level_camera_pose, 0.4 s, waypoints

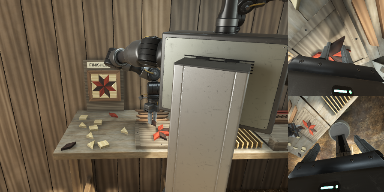R 369 201 925, 0 100 0, 89 0 -47, 110. L 62 585 1138, -1 100 0, 71 0 71, 34. Base. Camera 654, 1 35 94, 100 -2 0
R592550481500600500589500453110 L516646535499600500571500571034 B500500500

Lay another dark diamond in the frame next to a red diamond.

L518647532499600500567501574000
